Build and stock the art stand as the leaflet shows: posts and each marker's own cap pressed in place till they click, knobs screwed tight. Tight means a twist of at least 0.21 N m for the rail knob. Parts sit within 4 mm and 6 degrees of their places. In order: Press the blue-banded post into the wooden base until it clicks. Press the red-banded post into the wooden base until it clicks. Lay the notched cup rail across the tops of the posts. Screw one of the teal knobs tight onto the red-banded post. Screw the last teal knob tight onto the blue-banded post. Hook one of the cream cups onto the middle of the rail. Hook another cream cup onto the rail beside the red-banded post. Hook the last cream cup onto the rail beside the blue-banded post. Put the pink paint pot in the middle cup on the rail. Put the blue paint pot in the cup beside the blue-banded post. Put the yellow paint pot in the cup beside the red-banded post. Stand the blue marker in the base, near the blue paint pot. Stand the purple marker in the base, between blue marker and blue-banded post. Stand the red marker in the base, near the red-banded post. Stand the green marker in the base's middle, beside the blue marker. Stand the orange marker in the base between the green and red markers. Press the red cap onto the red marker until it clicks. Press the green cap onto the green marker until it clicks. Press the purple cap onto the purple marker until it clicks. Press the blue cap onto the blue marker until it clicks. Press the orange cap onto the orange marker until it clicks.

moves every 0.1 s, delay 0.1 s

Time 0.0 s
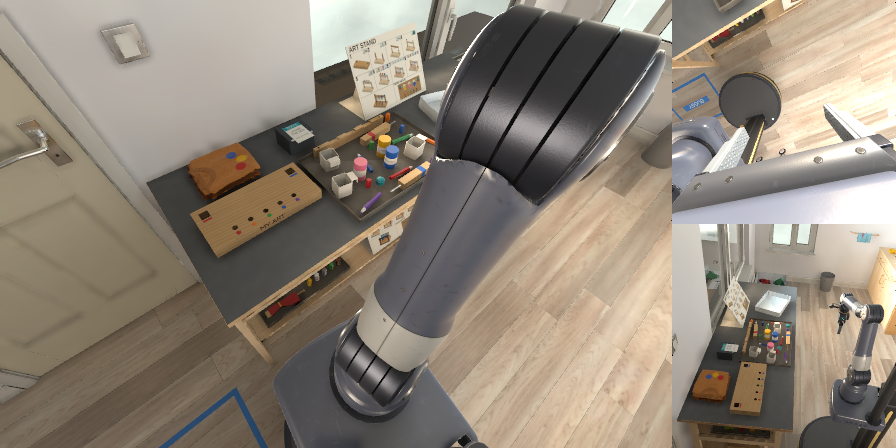C553 R584614354500600500586500551110e531527293

hold
B501498500
B505491500
B511483500
B516474500
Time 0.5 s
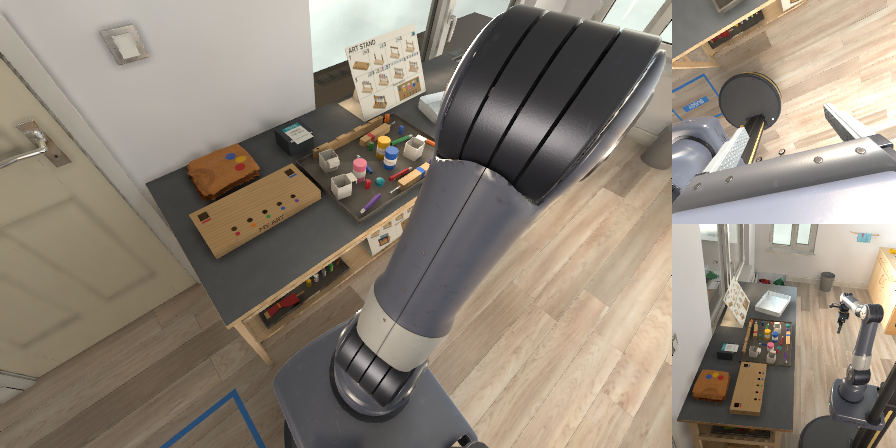C553 R584613354500600500586500551110e531527293

B520466500
B524459499
B528454499
B531449500
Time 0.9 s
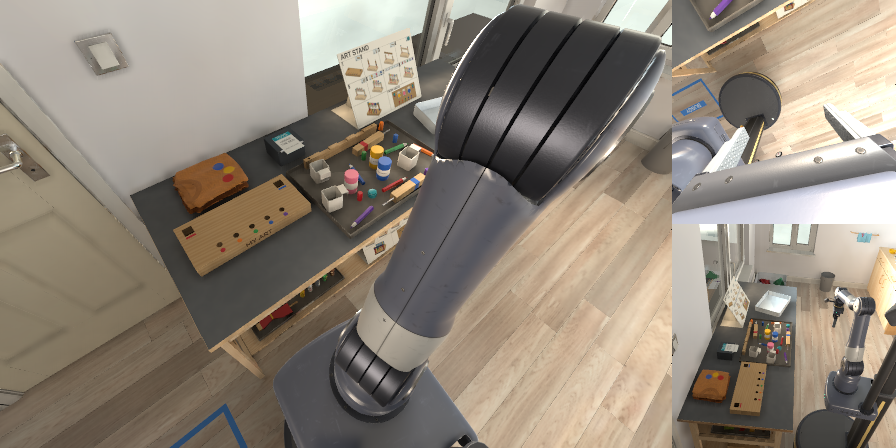C553 R584613354500600500586500551110e529527291

R500500501 B533444500
B534442499
B535442499
B535442500
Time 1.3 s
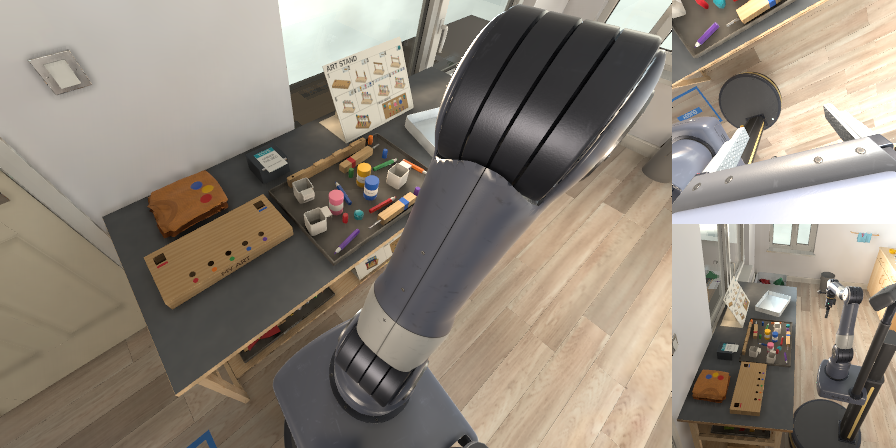C553 R584614353500600500586500551110e529527290

B534443500
B533446500
B530451500
B526456499
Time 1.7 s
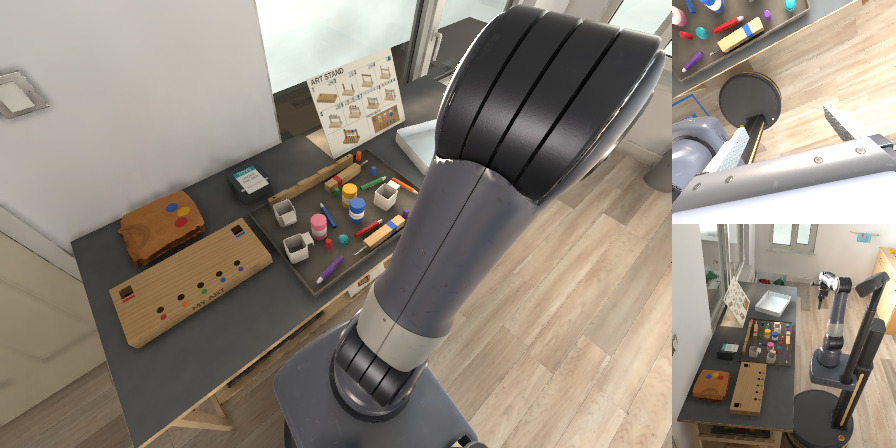C553 R584614354500600500586500551110e529527290

B522463499
B518469500
B513478500
B508486500
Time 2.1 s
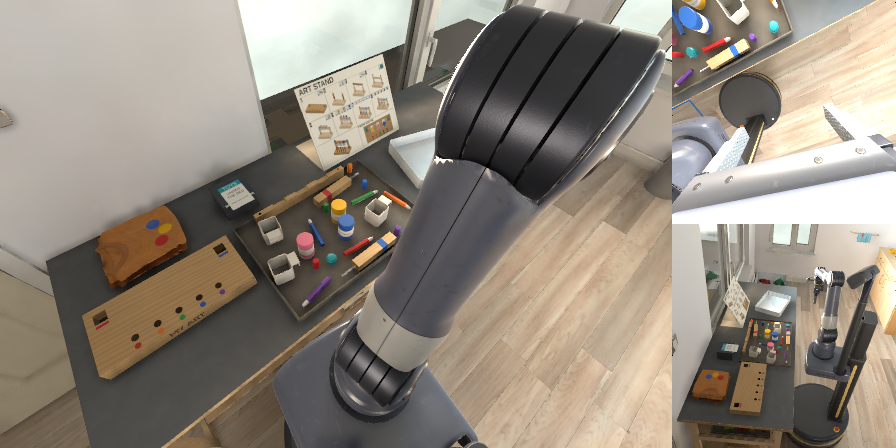C554 R584614353500600500586500551110e530527292

hold
hold
hold
hold
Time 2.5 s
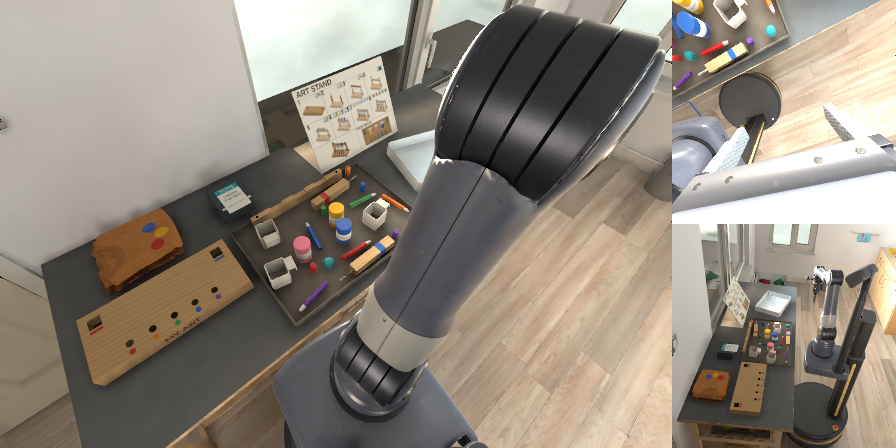C553 R584613354500600500586500551110e531527293

R499500500
R493502501
R485506501500502500460
R475515502500506499460
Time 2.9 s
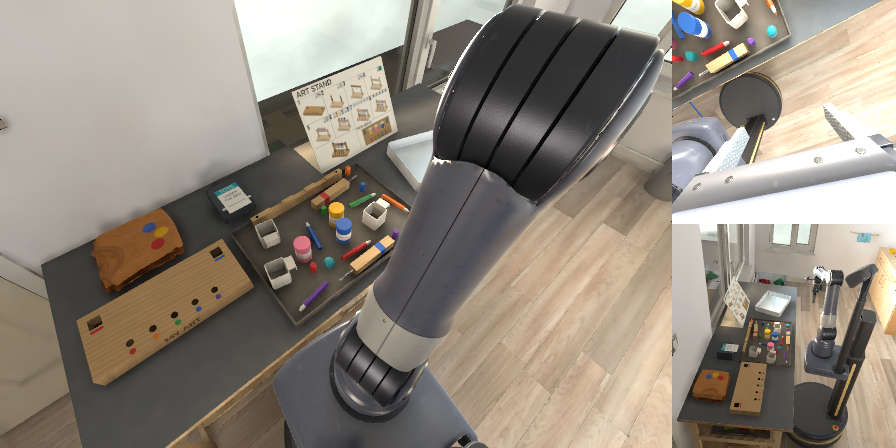C553 R582614354500600500586500551110e530527293

R467524503499512499460
R463532504500520498460
R463535504500526497460
R463536504501529497464
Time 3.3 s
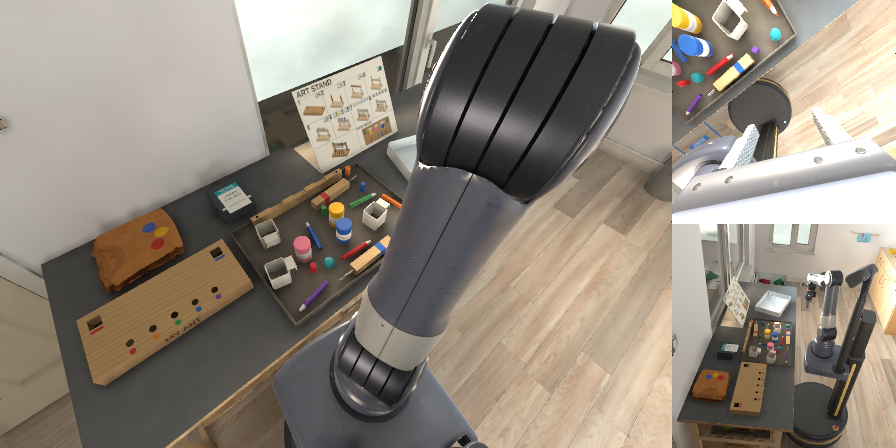C553 R568626355503600499595498530074e527526293

R463537504502530497500
R464538504503530497500
R464539504504530498500
R465540504505529498500
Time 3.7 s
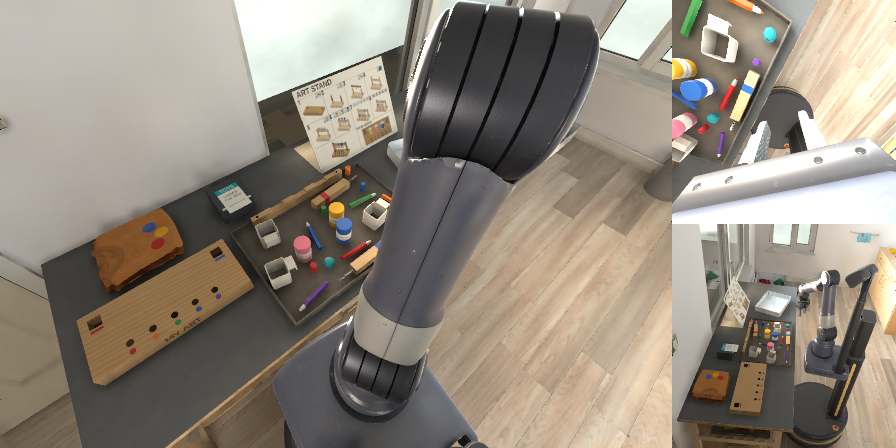C553 R552642357508600500599492486043e525527297

R465540504505528499500
R465542504506529501500
R467542504506529502500
R470543504505526502500
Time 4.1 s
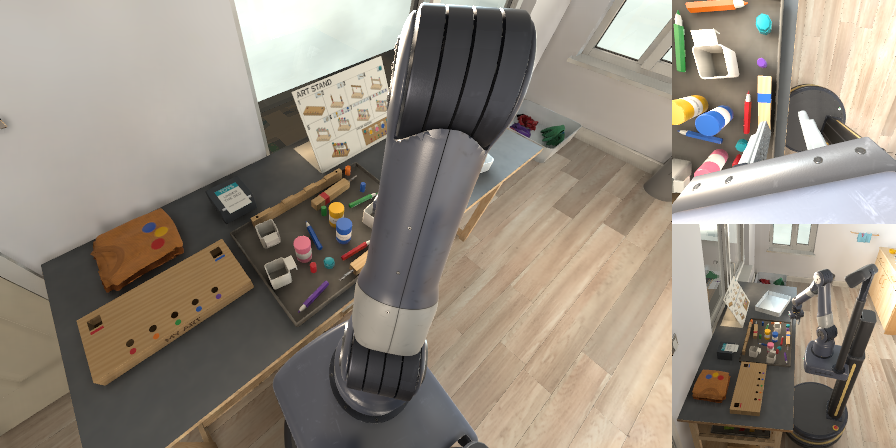C553 R537660359509599504584494445043e523530309

R472543504504522503500
R479537502502515503500
R486530501501508502500
R493522501
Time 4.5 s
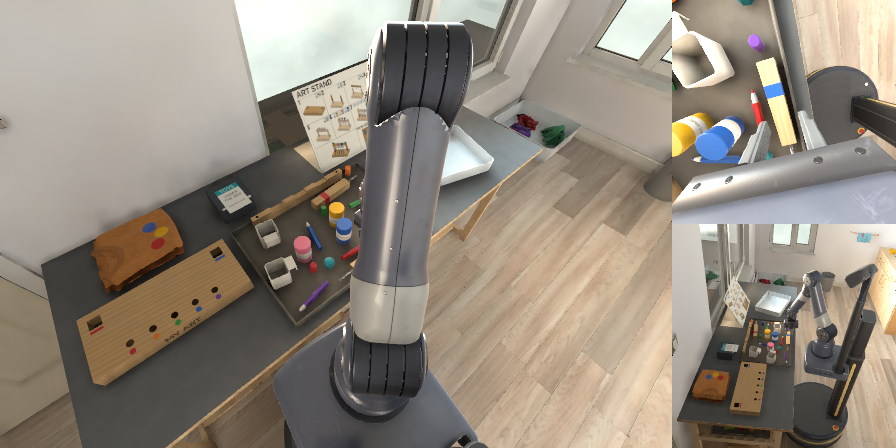C554 R526677360508600505565499424043e520538325

R497514500500501501500
R499507500
hold
hold
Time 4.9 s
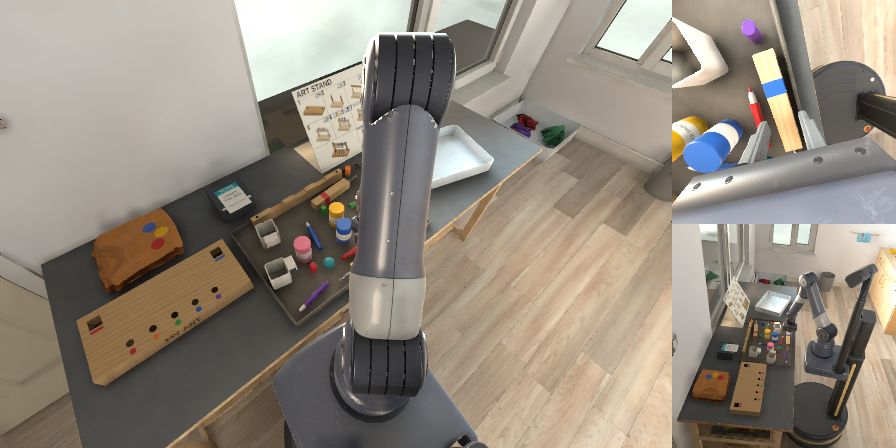C554 R525683360507600505564500423043e519543332

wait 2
R500505499501500500496
R500510500
R500513500
R500513500
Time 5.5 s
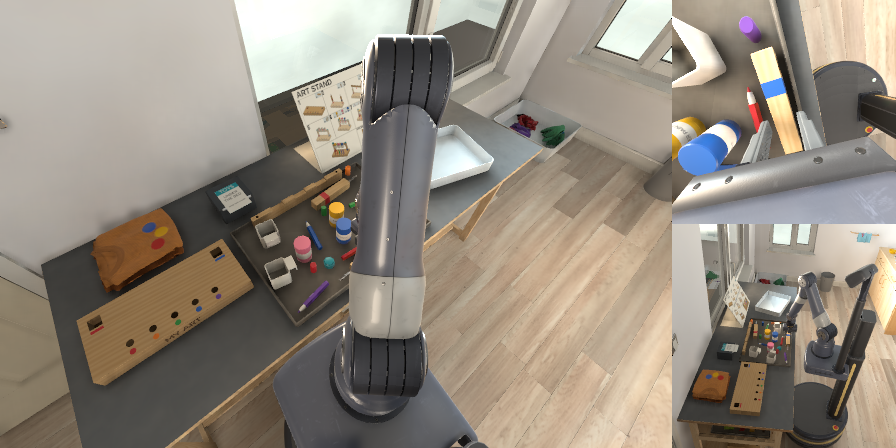C553 R525685360507600506564500423039e519545334

R500512500
R500509500
R500505500
hold
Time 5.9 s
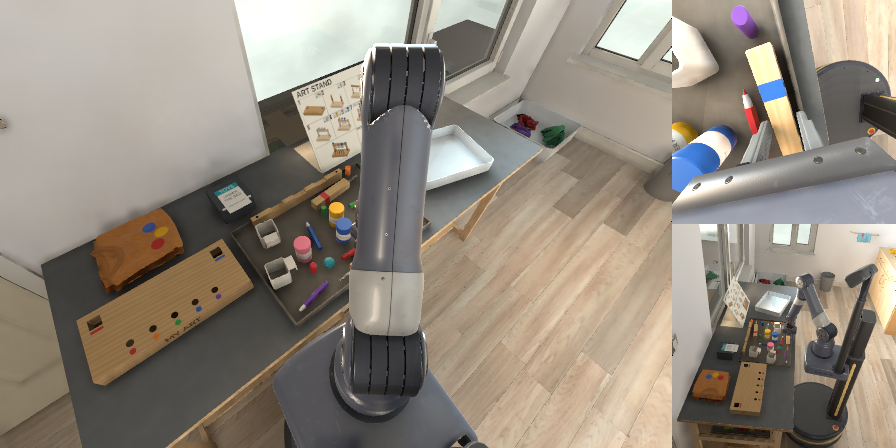C554 R525690360507600506564500423039e520549339

hold
R500500499500500500480
hold
hold
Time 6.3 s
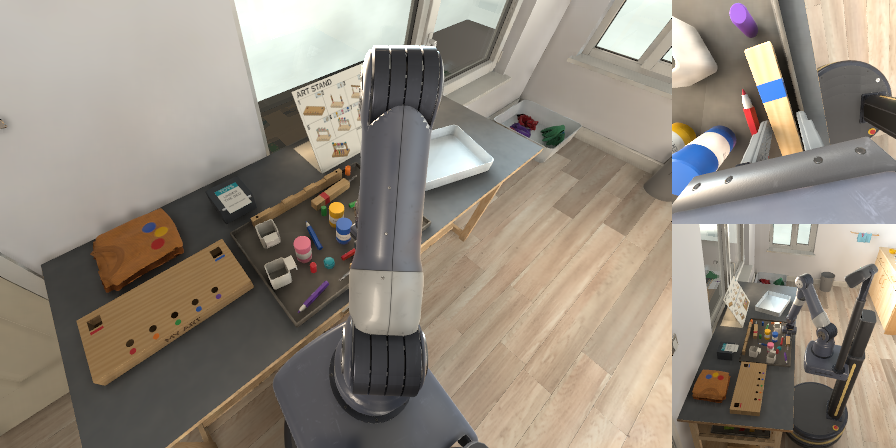C554 R525691360507600506564500423035e520549339

hold
hold
hold
R500490500
R499479500
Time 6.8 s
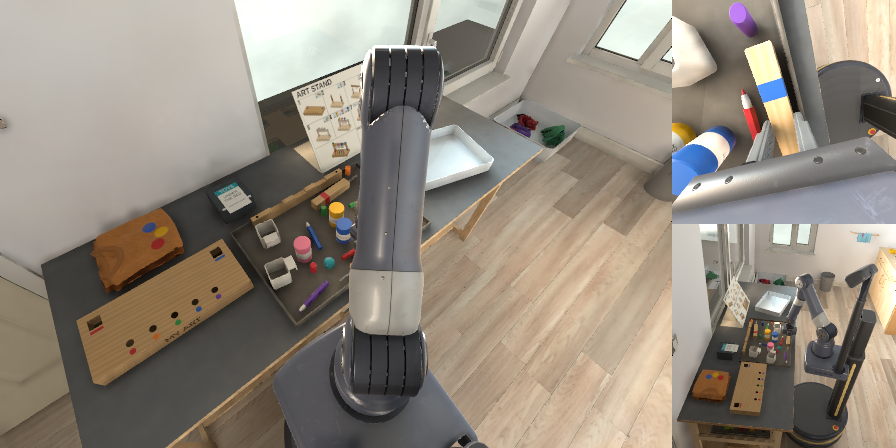C554 R524691360507600506564500423030e520549339

R493467500500501500500
R485458500498502500500
R471454500495505502500
R458456500491507505500
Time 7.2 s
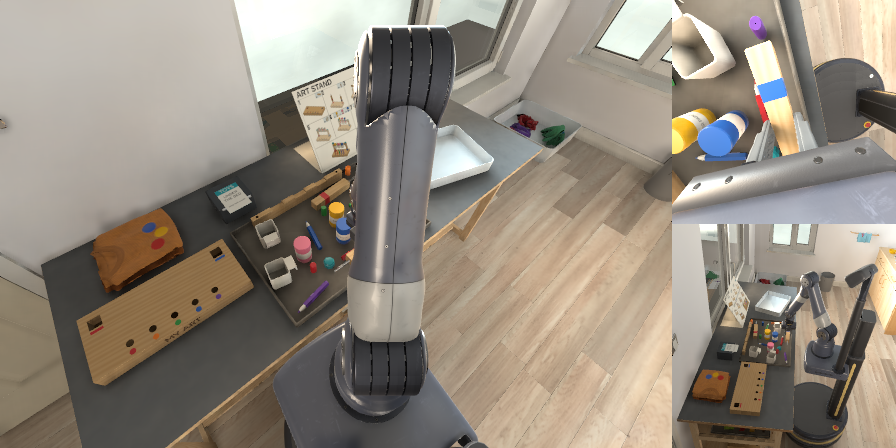C553 R520675361507600504562499421030e517540328

R447461500487509509500
R441466499483509513500
R436470499481509517500
R432473500480508519500
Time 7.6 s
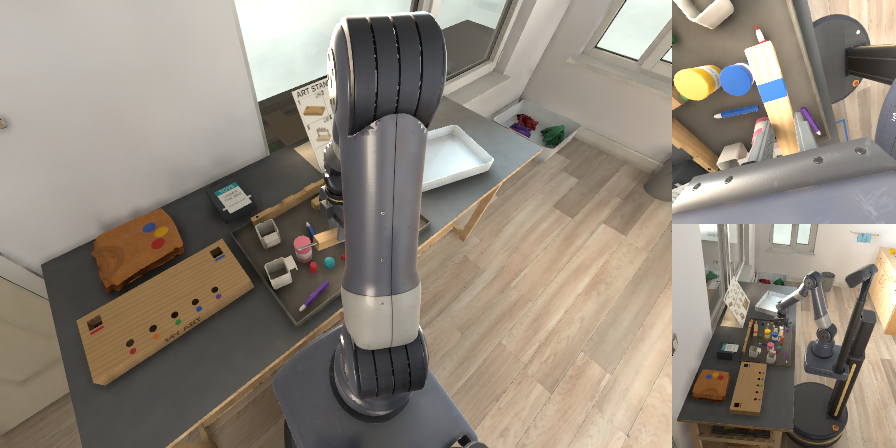C553 R497659360492598483552490415030e511535318

R430476500481507522500
R431479500482505525500
R432482501482503527500
R432484501483502528500
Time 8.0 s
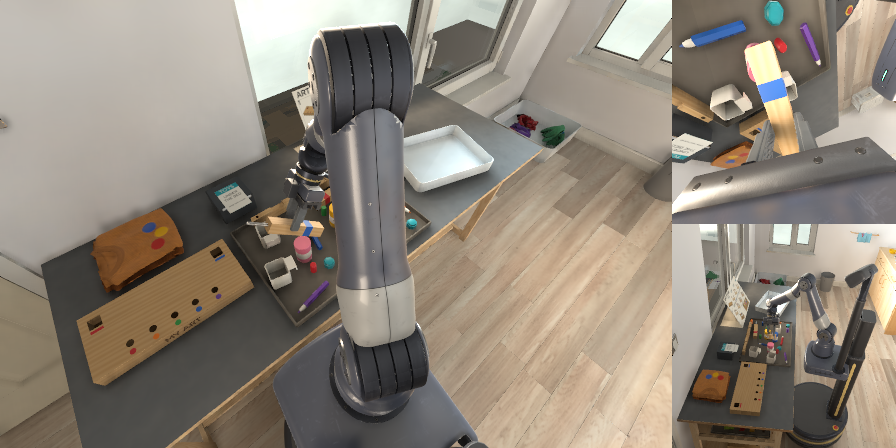C553 R467650360459582460549483415030e505539325

R435488501485501528500
R437491502486500529500
R439495502487499531500
R441499502488498531500
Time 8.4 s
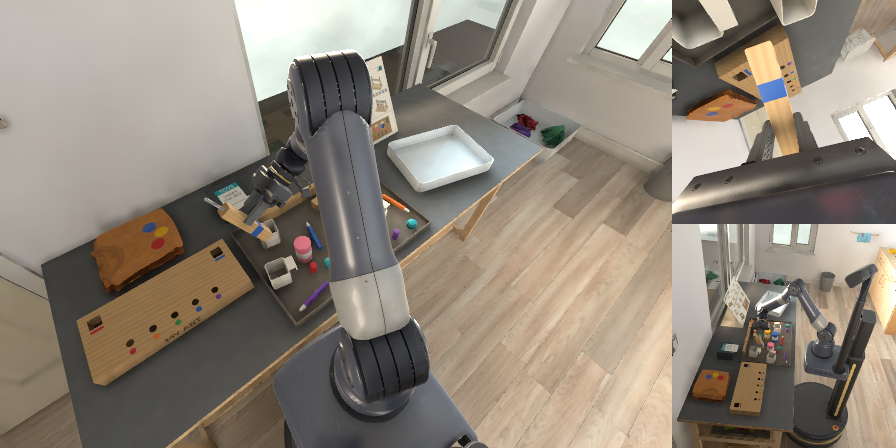C554 R439645361432549445556486418030e498551338

R445508502490498527500
R451517503492499522500
R465524502495500515500
R478529500498500509500
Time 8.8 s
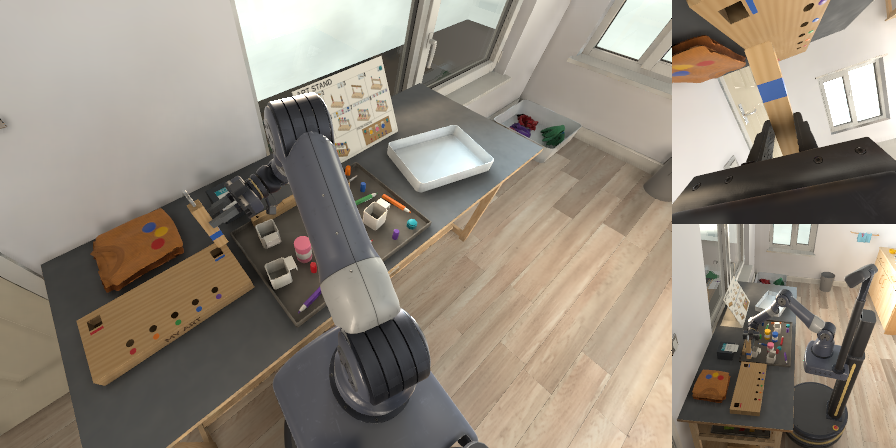C554 R417649362422514438562497421030e485571350

R490526500499500504500
R497520500
R500510500
hold
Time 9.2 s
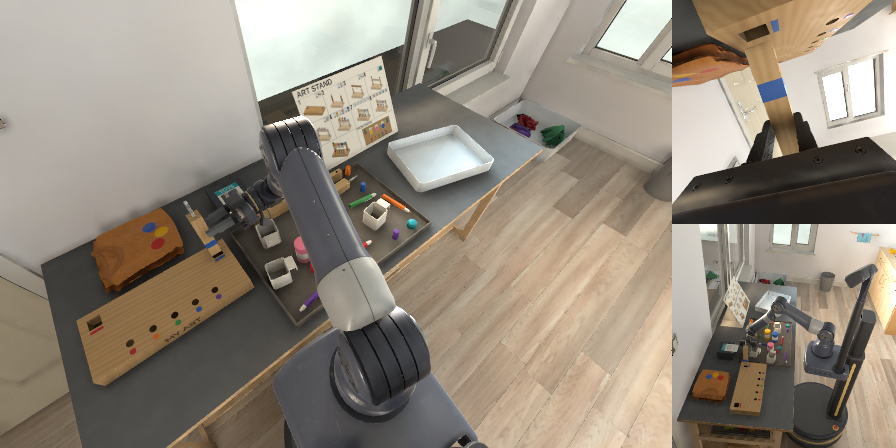C554 R413659362422509438562499422030e480584354

hold
hold
hold
R501499499
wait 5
R501499499
hold
hold
hold
R501501500
R501504500
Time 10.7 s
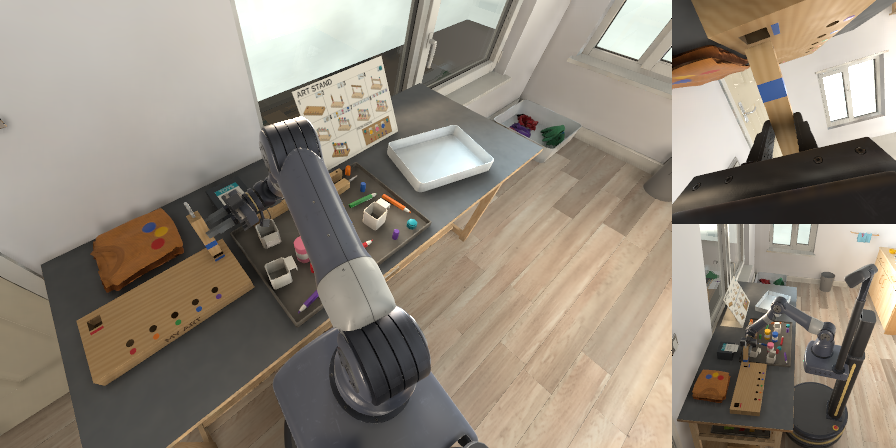C554 R413659362422509438562499422030e480585354

R501505500
R501505500
R501504499
R501505499
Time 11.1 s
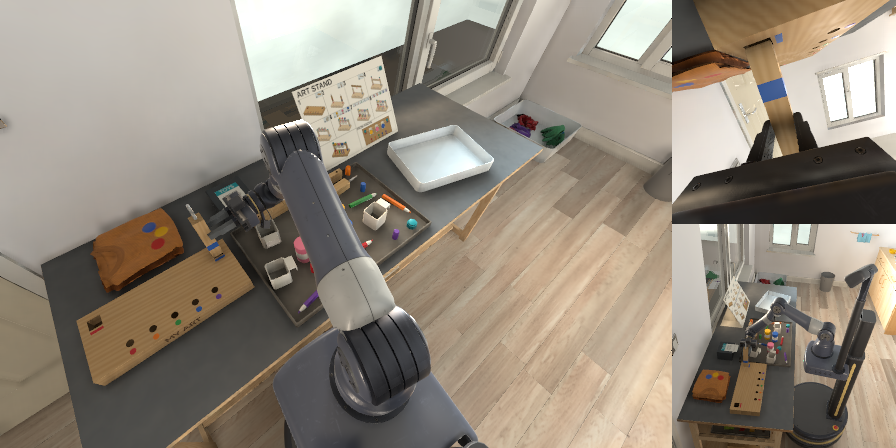C554 R413662362422509438562499422030e480587355

R501505499
R501505499
R501505499
R501505499
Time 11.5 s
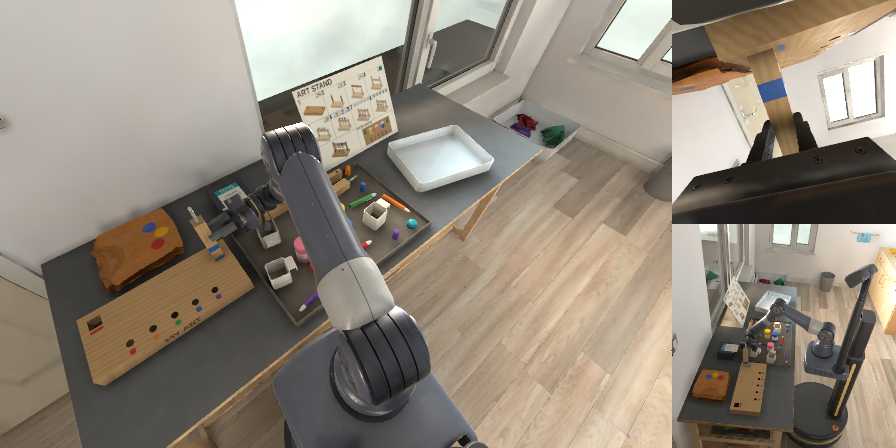C554 R413664362422509438562499422030e479588355

R501505499
R501505499
R501505499
R501504499
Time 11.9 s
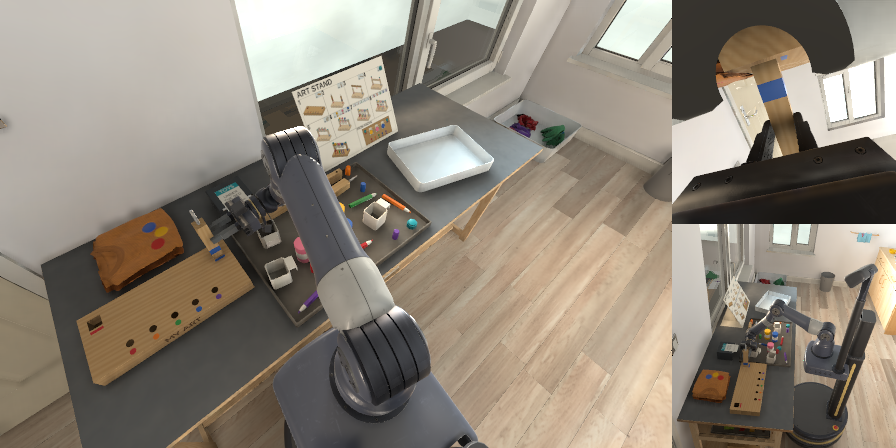C554 R413667362422509438562500422030e479591356

R501503499
R501503499
R501503499
R501502499
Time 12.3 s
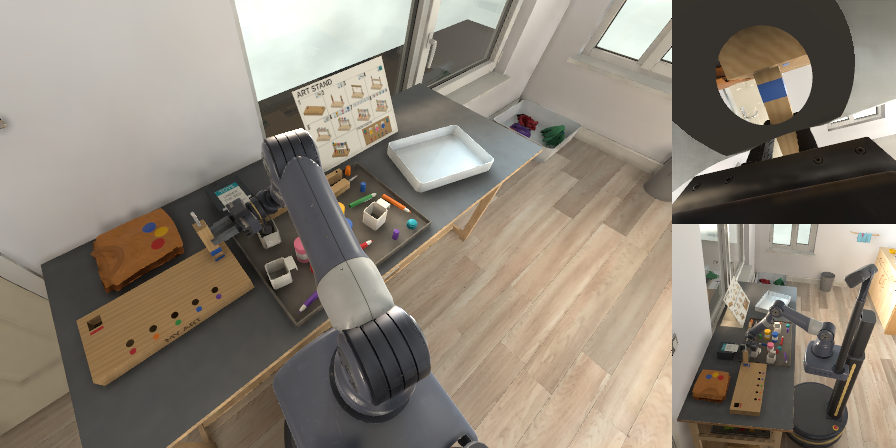C554 R413669362422509438562500422030e479592356

R501503499
R500505499
R500506499
R500507499
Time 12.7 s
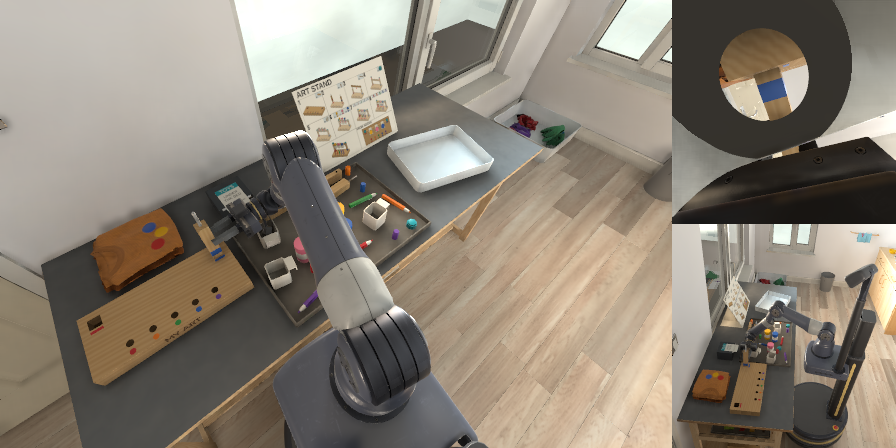C553 R413669363422508438562499422030e478593357

R501508499
R500500500500500500500
R501500499501500499500
hold
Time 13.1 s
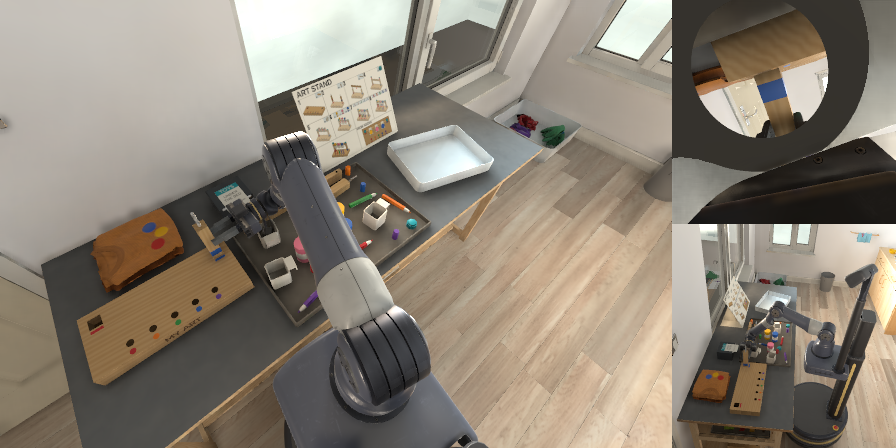C554 R413669363422507438562499422030e478594357

hold
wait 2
R501499499501500498500
R501498499
hold
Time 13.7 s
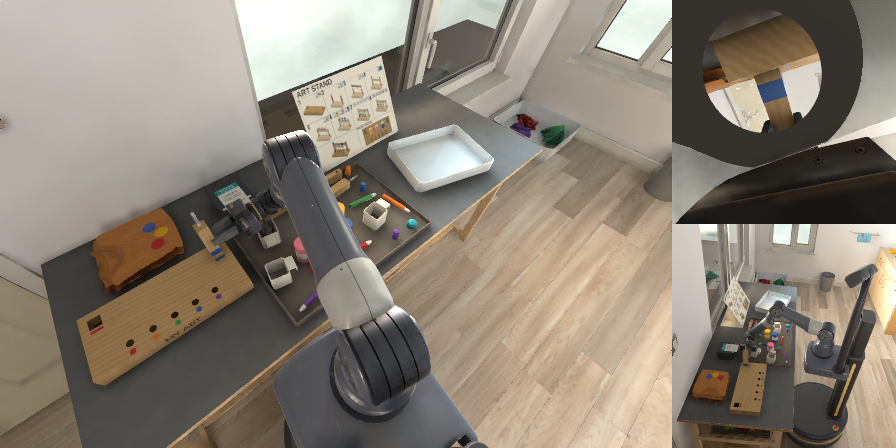C554 R413669362422508438562499422030e479593356

hold
hold
hold
hold
R501499499500500500500
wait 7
R501499499500500500510
R501499499500500500509
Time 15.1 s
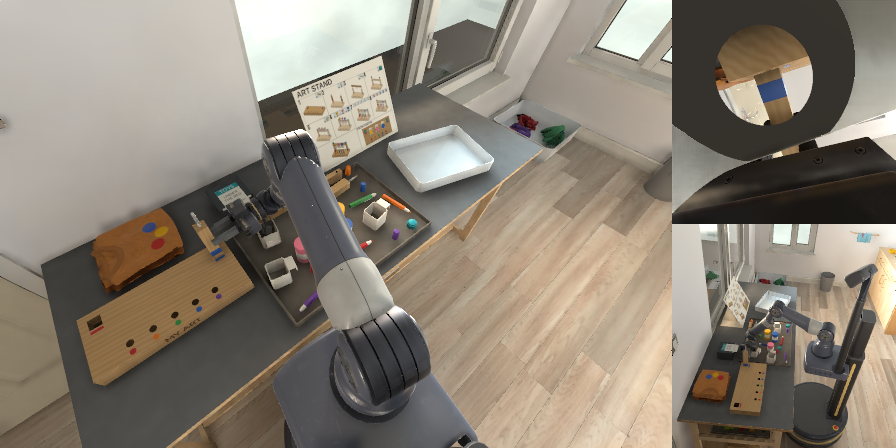C554 R413669362422509438562499422030e479593356

hold
hold
R502499501
R510498507
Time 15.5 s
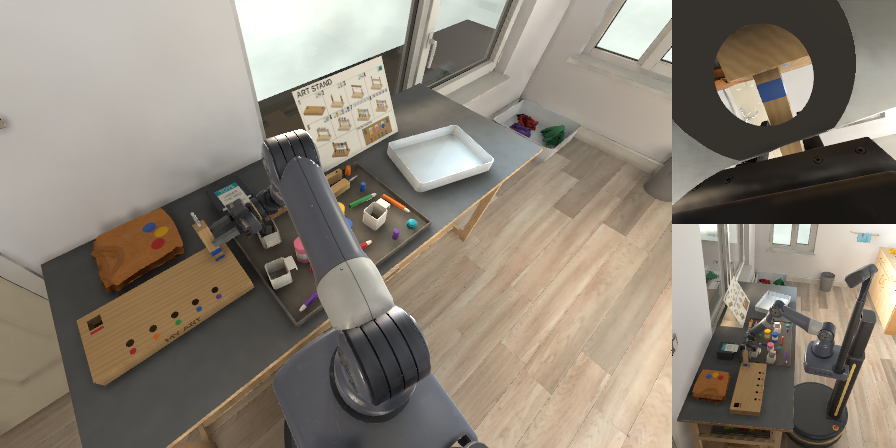C554 R413669362422509438562499422039e479593356

R520497515501500500505
R532497524503499499500
R542498531506498496500
R550500537511497493500
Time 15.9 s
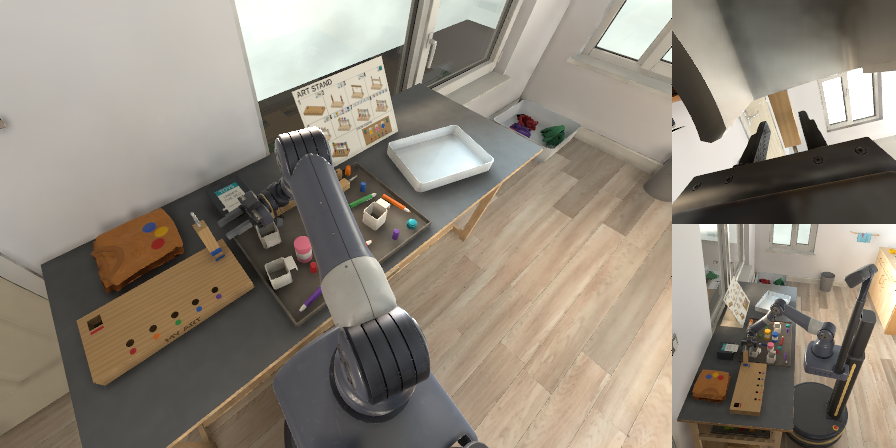C554 R423668370423512438563501422044e484593359

R552503538516496490500
R555505540518495487500
R556506541518496484500
R556507541517497482500
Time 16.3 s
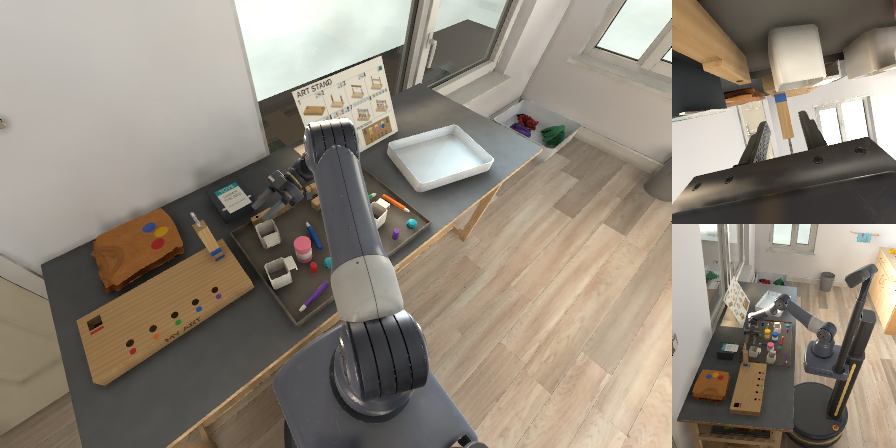C554 R446670387431538439568507427044e498590362

R555508541517498482500
R556509542517499480500
R557509542516500479500
R555510541515502480500
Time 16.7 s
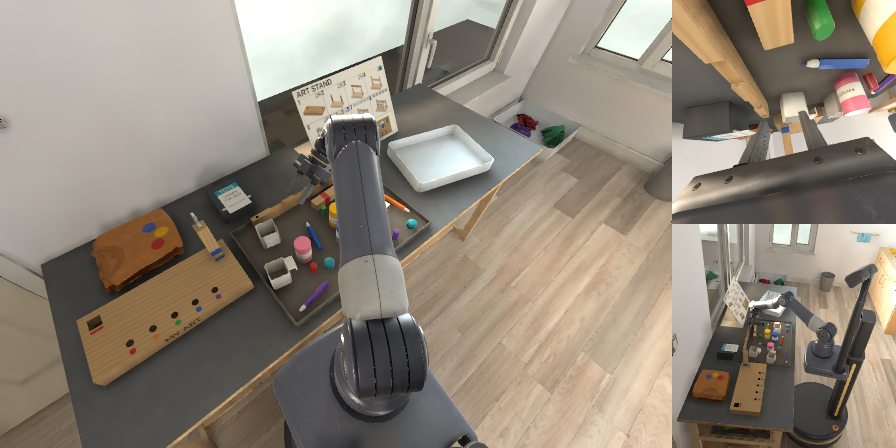C554 R470674405447569451571505430044e507588363

R550511537512502483500
R541511530508502488500
R530510522505502492500
R520510514503501496500
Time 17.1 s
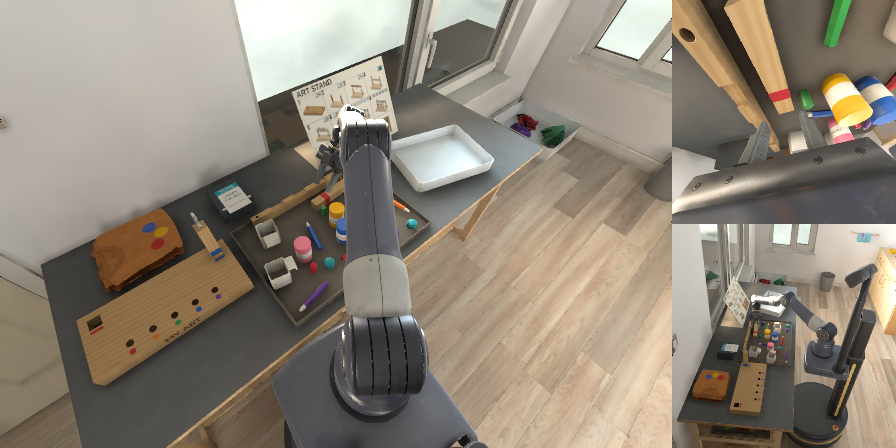C554 R490679420462585463570500428044e514591364

R510508507
R504504502
hold
R500499499
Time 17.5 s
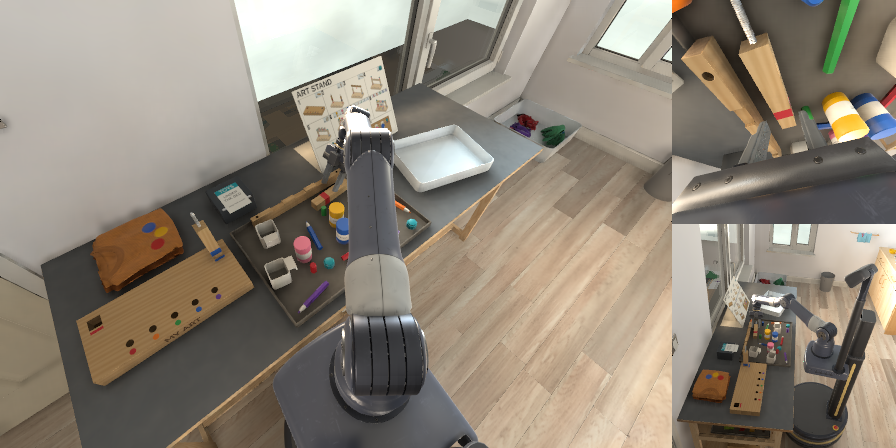C554 R494682423464586465569499428044e516597366

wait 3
R499499499
hold
hold
R500500500
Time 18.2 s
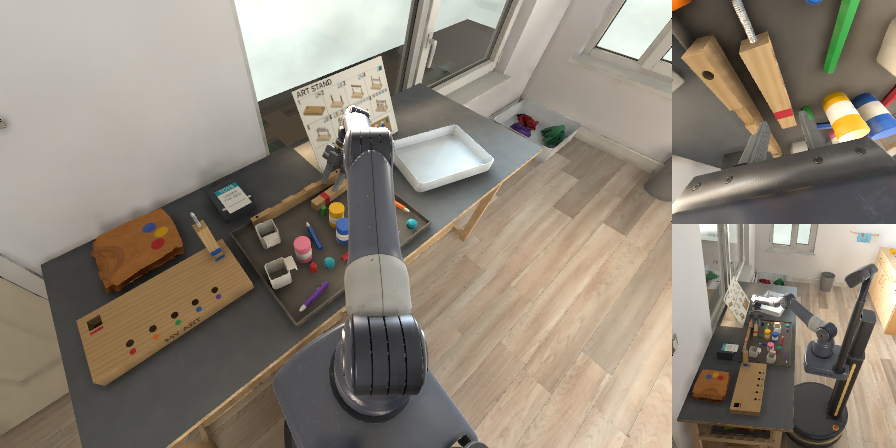C554 R494682423464586465569499428044e516597366

R499507500
R499515500
R499520500
R500521499
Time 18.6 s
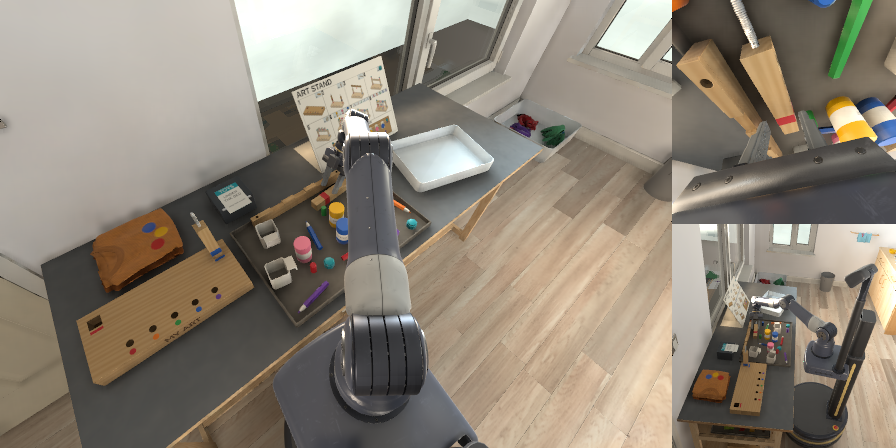C554 R494686424464586465569499428044e516600366

R500517499
R501512499
R501507499
hold
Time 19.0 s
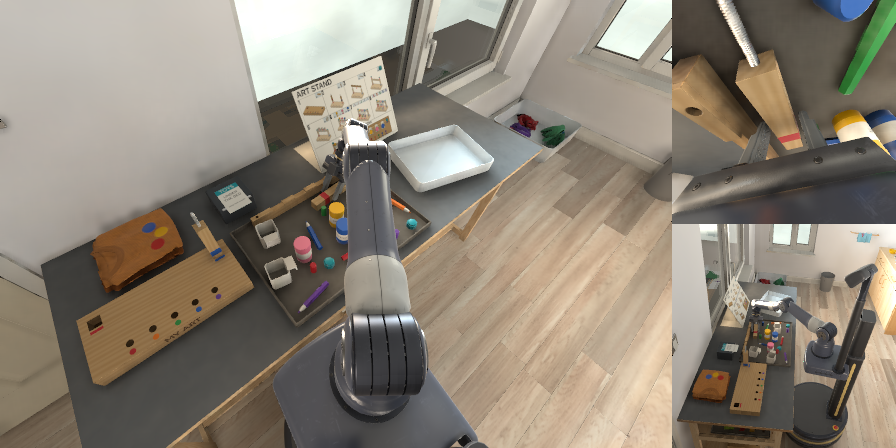C554 R494693423464586465569499428044e516606367

hold
R500499499501500500476
hold
hold
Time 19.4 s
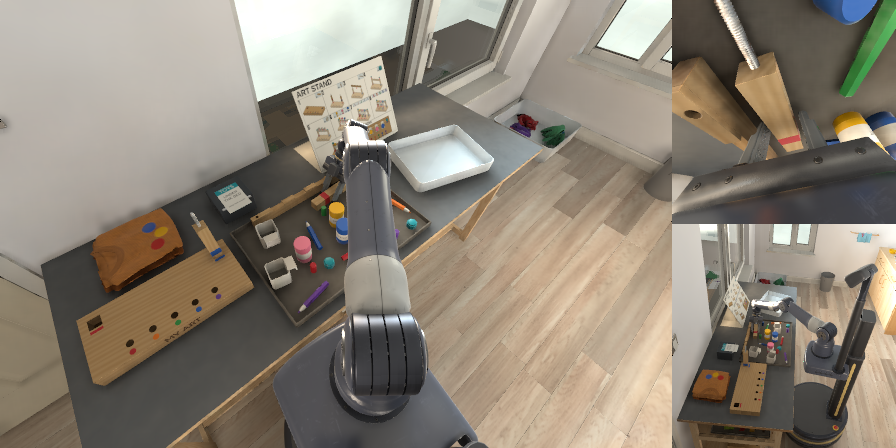C554 R494693423464587465569500428039e516606367

hold
hold
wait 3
R500488499
R499476499
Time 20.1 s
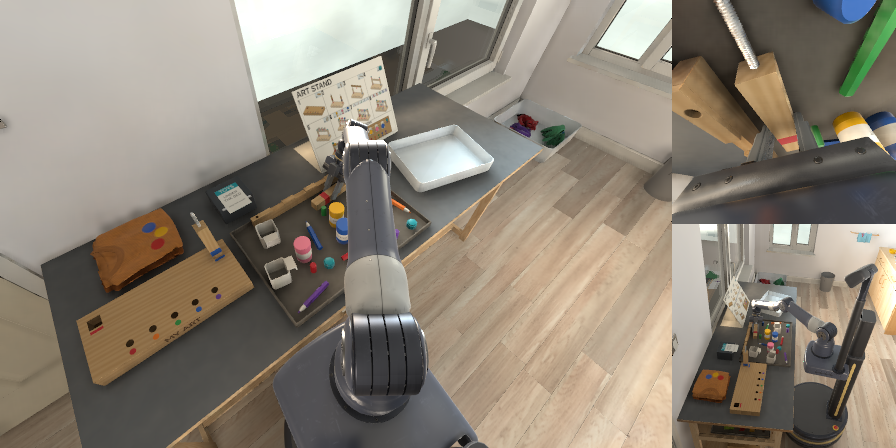C554 R494693423464587465569500428030e516605367

R495462496
R490452492
R482446485
R474446478
